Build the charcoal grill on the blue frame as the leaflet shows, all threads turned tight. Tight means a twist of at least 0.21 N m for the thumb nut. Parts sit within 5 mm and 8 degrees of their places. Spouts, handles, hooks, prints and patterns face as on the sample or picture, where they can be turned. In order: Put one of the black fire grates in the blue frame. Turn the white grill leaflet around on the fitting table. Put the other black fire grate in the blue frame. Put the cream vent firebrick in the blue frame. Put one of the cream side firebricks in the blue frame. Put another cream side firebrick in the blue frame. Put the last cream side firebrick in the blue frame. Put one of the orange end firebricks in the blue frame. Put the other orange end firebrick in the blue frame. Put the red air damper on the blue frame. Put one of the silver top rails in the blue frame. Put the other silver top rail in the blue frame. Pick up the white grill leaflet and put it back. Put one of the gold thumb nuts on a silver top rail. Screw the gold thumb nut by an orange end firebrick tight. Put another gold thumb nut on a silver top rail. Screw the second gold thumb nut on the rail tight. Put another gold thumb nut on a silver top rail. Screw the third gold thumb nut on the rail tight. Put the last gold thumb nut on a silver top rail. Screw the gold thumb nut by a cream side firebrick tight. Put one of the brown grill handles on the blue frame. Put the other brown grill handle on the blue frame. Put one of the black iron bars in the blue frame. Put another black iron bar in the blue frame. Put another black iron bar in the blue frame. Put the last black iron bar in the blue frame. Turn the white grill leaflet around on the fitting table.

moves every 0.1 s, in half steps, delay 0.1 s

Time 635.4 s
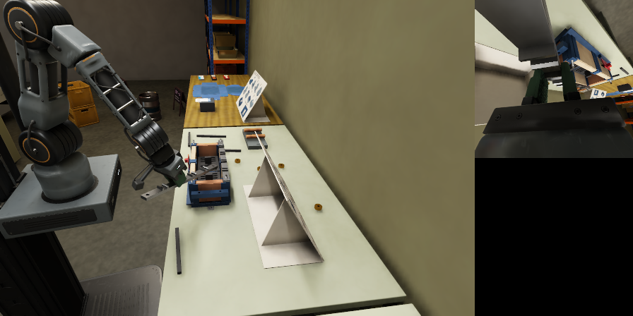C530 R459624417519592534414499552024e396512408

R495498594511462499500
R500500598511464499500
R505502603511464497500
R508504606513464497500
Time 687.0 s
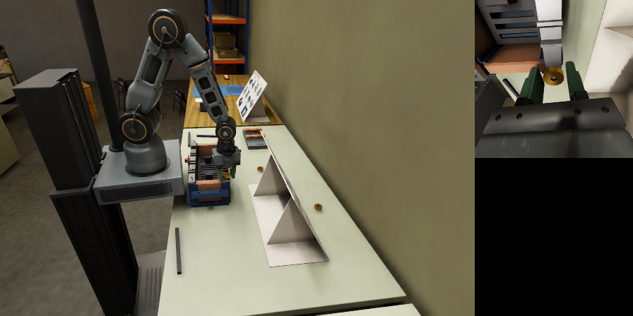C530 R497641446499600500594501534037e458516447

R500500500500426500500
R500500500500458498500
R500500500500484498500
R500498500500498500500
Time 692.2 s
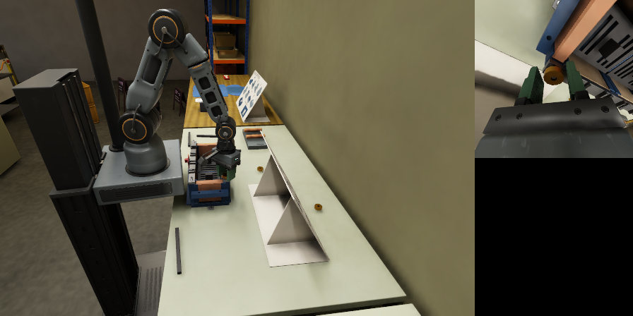C530 R497641446500600500423500564040e458516447

hold
R500488500
R498478500500498500512
R496472501498492500500
R492472500498484500500
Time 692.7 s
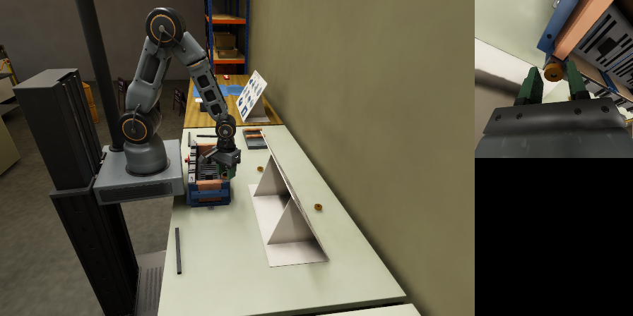C530 R497639446500600500423500564040e455515447

R489478502496476499500
R487484501497472497500
R489490502497472497500
R490494500496478499500
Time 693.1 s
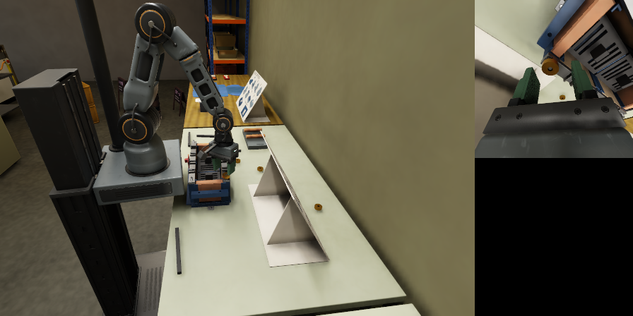C530 R495634446501600497414502551052e449512447

R492496500496484499500
R494498501498488500500
hold
hold
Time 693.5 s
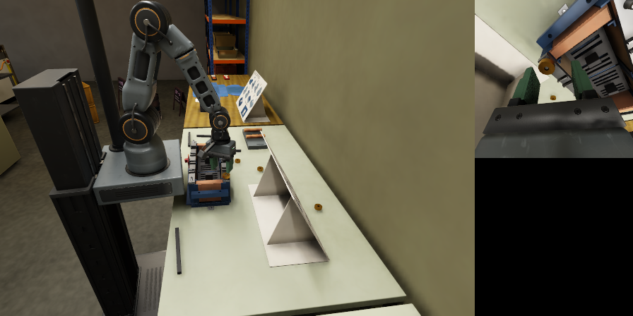C530 R493633447503600495408504540052e446511447

hold
B500500502
B499500508
B497500518
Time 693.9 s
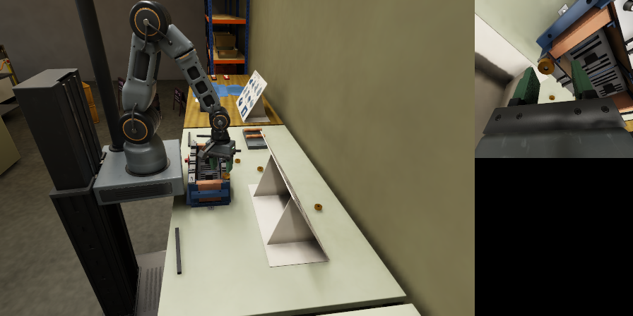C530 R493633447503600495408504538052e446511447

B496500528
R500498502500498500500 B494500537
B493500545
B492500553
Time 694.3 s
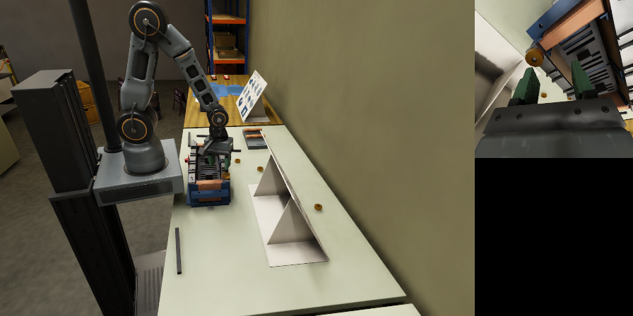C530 R491633454503600496404504529052e444511450

B491499560
B490499566
B489499571
B489499575
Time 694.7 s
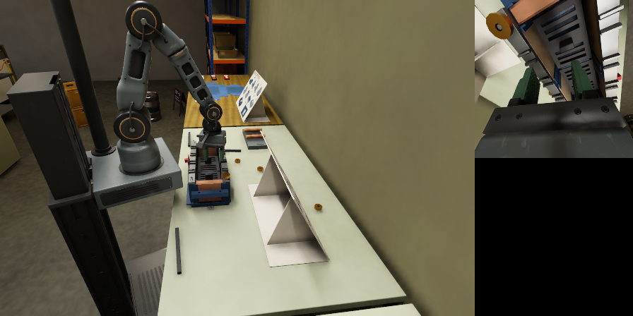C530 R484633467504600496401504511052e439511454

B488499580
B487499583
B487499584
B487499583
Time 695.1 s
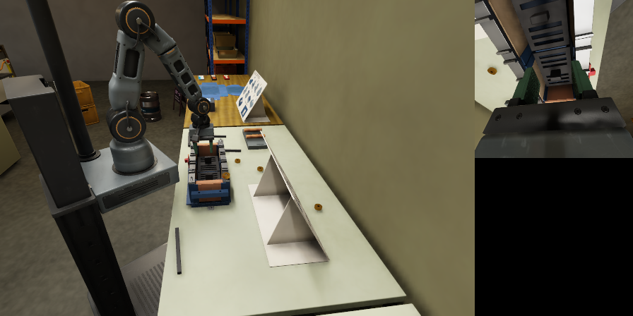C530 R471633482504600497401504487052e430511459

B488499583
B488499582
B488499579
R500500500 B488499575
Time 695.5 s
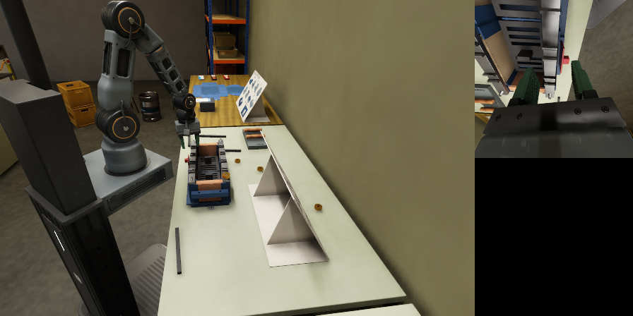C530 R455633494505600498407504464052e421511462

B489499570
B490499564
B492499556
B493499549
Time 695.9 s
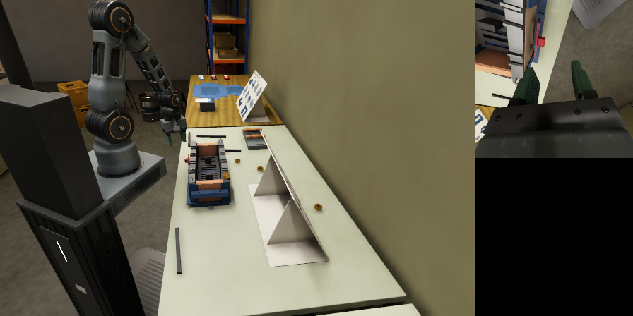C530 R439633500505600499416504446052e412511462

B494499542
B494499534
B496499524
R502500499 B498499515
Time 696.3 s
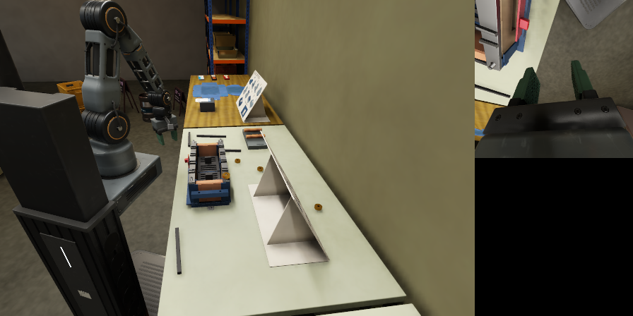C530 R430633503505600500423504436052e407511461

B499500505
B493500493
B481500477
R501500496 B466501459
